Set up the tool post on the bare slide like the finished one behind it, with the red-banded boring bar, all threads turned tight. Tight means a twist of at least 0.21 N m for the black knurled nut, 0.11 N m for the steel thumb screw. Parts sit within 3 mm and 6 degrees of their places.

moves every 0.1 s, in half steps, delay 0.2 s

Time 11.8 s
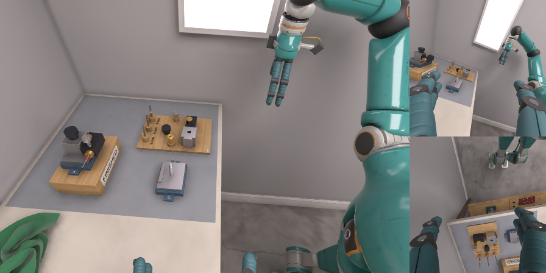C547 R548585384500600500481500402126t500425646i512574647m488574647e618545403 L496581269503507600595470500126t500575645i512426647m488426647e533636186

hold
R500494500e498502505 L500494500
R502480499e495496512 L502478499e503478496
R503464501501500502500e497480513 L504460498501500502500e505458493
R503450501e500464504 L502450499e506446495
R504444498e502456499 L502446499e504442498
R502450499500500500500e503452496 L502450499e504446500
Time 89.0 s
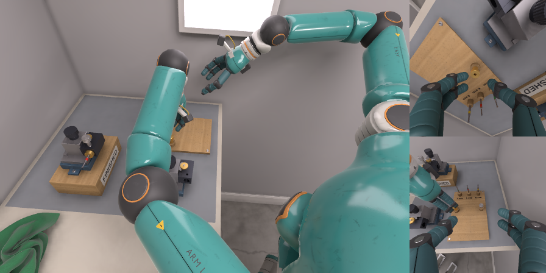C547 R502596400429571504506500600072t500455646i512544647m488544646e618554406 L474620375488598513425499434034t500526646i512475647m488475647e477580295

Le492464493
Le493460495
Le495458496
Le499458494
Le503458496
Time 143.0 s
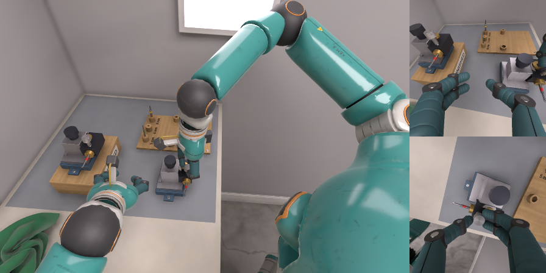C547 R491620335492600503449493586015t500483644i512516645m488516646e546546387 L453613324486563576599513507028t500523645i512478646m488478646e455578205

R502500504506386499500
R501500502504386500500i500499500
R499502503504388500500e506516512
R499500503506388499500m500499500
R499500503506386499500
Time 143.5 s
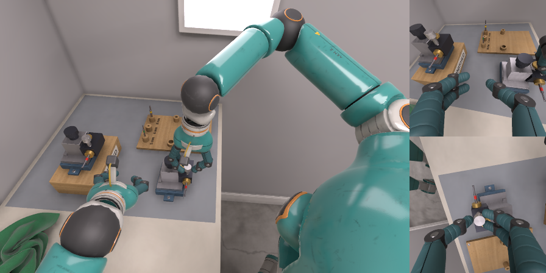C547 R491620336491600497400491498015t500483644i512516645m488516646e548551391 L453613324486563576599513507028t500523645i512478646m488478646e455578205

R498500501504386500500
R499502503504386500500e496516502
R496500502506386499500
R497498499506388499500
R497500499504412498500
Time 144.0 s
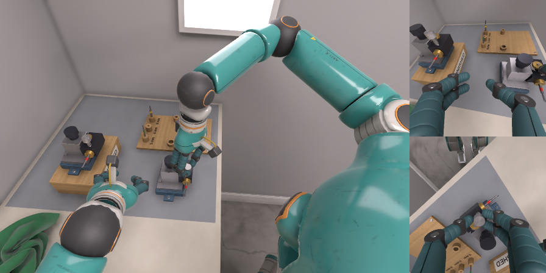C547 R491620336496600494464493407015t500483644i512515646m488515646e547556392 L453613324486563576599514507028t500523645i512478646m488478646e455578205

R498500501502456499500
R500500500
hold
hold
hold
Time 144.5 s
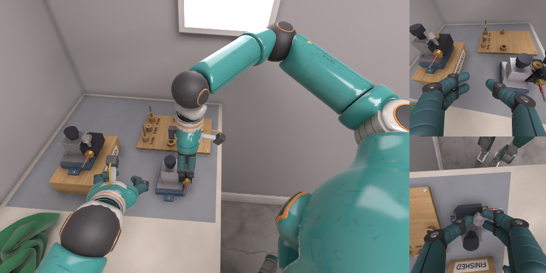C547 R491620336497600494493494400015t500483644i512515646m488515646e546558392 L453613324486563576599514507028t500523645i512478646m488478646e455578205

Rt500501499
R500502500
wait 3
Rt500496502i500498501m500497501
hold
Ri500497501m500496501
Ri500496500m500501500
Ri500495500
Rt500505498i500497498m500495498
Rt500515494i500490495m500487495
Rt500523490i500484492m500480492
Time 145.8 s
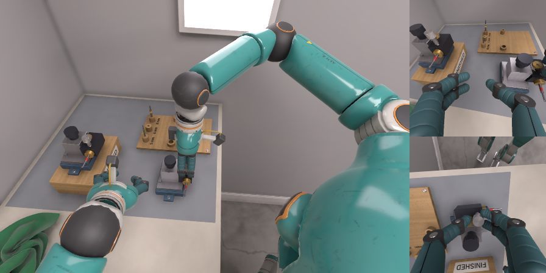C547 R491620336497600494493494400016t500480646i512512647m488515647e546558392 L453613324486563576599514507028t500523645i512478646m488478646e455578205

Rt500522489i500482492m500480491
Rt500518492i500485494m500483493
R501498502498524501500m500482493e504488500
R501500502498568501500t500518491i500485493m500482492
R503500501496598500500t500519490i500484492m500481491
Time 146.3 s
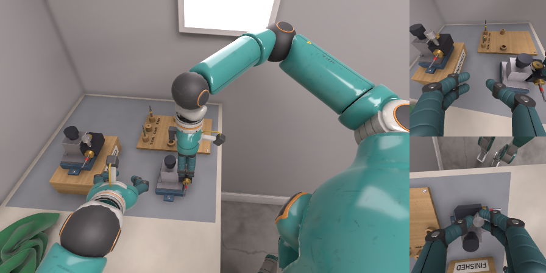C547 R491620336497600494486493401009t500485644i512510646m488512646e546557392 L453613324486563576599514507028t500523645i512478646m488478646e455578205

R503500501496608500500t500520490i500483492m500480491e507484501
R503500501496608500500
R502498499496610500500
R502500499496610500500e502480495
R502500499496608500500
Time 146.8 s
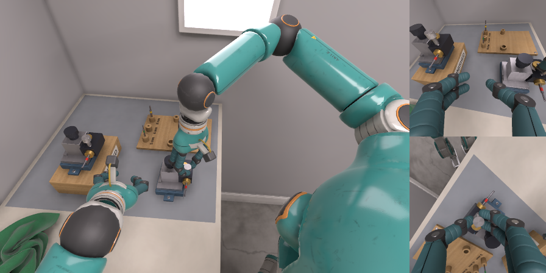C547 R491620336492600495410491456008t500485644i512510646m488512646e547554392 L453613324486563576599514507028t500523645i512478646m488478646e455578205

R502498499496608500500
R502498499496610500500e496478488
R504498498496584502500
R504498498498540501500
hold
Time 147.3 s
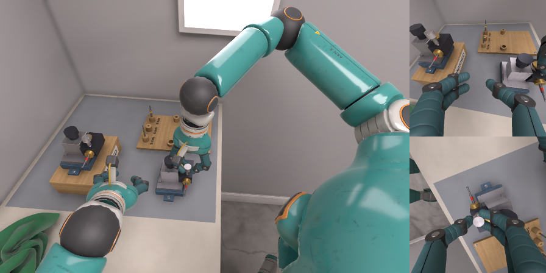C547 R491620336490600500414491551008t500485644i512510646m488512646e547549390 L452613324486563576599513507028t500523645i512478646m488478646e455578205

hold
R502498499497542499500
R501498497496584500500
R501498497496600500500e492482484
R501498497496596500500i500484493m500479490
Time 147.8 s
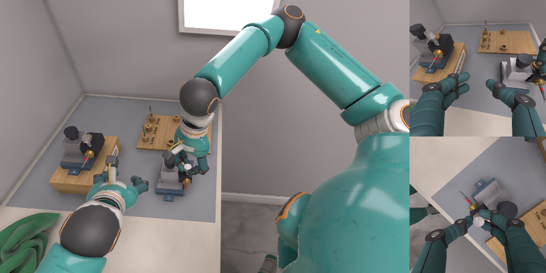C547 R491620336491600502435493575008t500485644i512510646m488512647e546548388 L453613324486563576599514507028t500523645i512478646m488478646e455578205

R503498496497560499500
R504498498
hold
hold
R504498498498536501500
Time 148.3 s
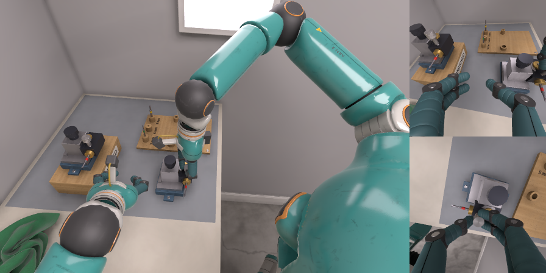C547 R491620336493600504475495597008t500485644i512508646m488512647e545545386 L452613324486563576599513507028t500523645i512478646m488478646e455578205

R503498496496564500500e498488492
R503498496497548499500i500487493m500478489
Rt500521490i500488494m500476488
R505498497500504500500
hold
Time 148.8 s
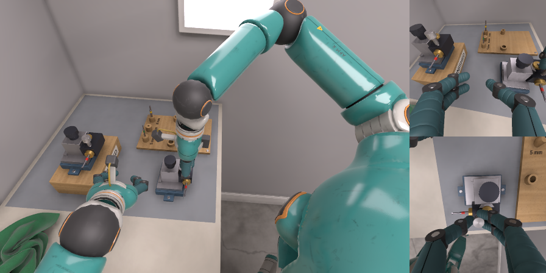C547 R490620336494600504506496600007t500486644i512506645m488513647e544544385 L452613324486563576599513507028t500523645i512478646m488478646e455578205

hold
Rt500516493i500492496m500481491
Rt500505498i500497499m500493498
Rt500499500i500501500m500501500
Rt500498500i500502500m500502500
Rt500497500i500503500m500503500
Rt500496500i500504500m500503500
R505498497t500488501i500517500m500511499
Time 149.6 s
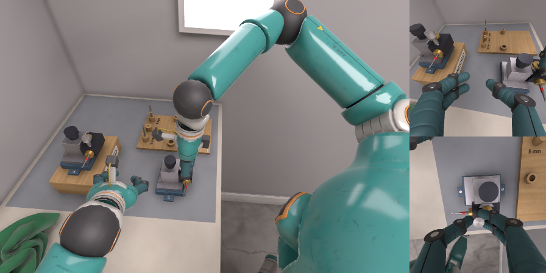C547 R490620336494600505507496600013t500483644i512509646m488516647e544544385 L453613324486563576599513507028t500523645i512478646m488478646e455578205

Rt500490501i500520500m500510499
Rt500494501i500520500
Ri500507501m500503500
Ri500499500
Ri500496500
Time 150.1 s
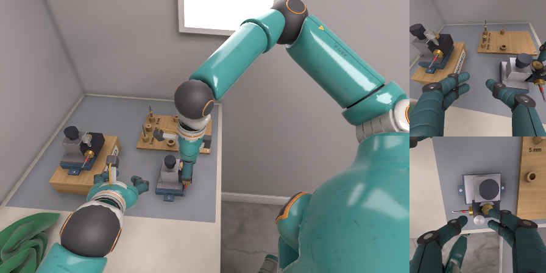C547 R491620335494600504506496600038t500473645i512530646m488526647e544544385 L453613324486563576599514507028t500523645i512478646m488478646e455578205

Ri500497500
hold
R500498500
R500488500
R500478500
R503466501
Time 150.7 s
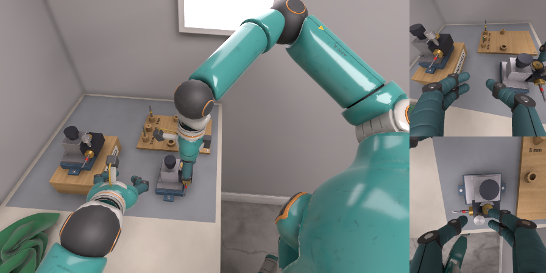C547 R491620335495600504506496600036t500473645i512526646m488526647e545543385 L453613324486563576599514507028t500523645i512478646m488478646e455578205

R505456502
R512446505
R522442511
R537442519
R549444525e553470520
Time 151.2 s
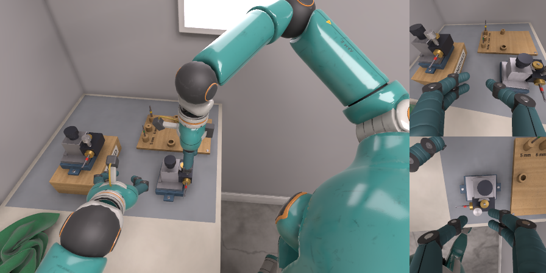C547 R493608336494600505506496600036t500473645i512526646m488526647e550538386 L453613324486563576599514507028t500523645i512478646m488478646e455578205

R555446528499500498500e561470523
R554448526
R545456522
R531472516
R515484508
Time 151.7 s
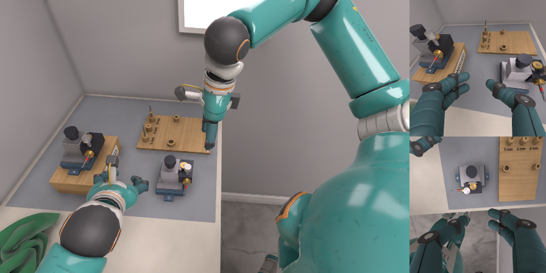C547 R506593343494600504506496600036t500473645i512526646m488526647e565531392 L453613324486563576599514507028t500523645i512478646m488478646e455578205

hold
hold
hold
hold
hold
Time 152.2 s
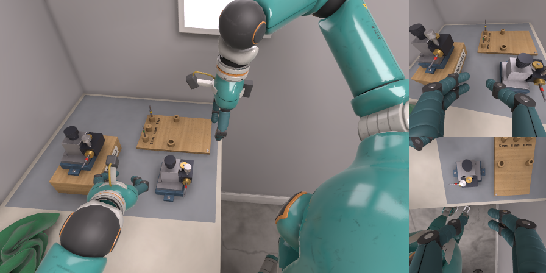C547 R509590344495600504506496600036t500473645i512526646m488526647e567531393 L453613324486563576599514507028t500523645i512478646m488478646e455578205

hold
hold
hold
hold
hold
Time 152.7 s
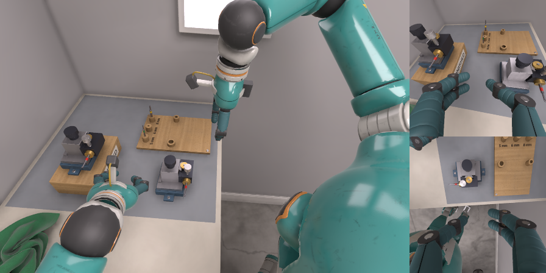C547 R509590344495600504506496600036t500473645i512526646m488526647e567531393 L453613324486563576599514507028t500523645i512478646m488478646e455578205

done
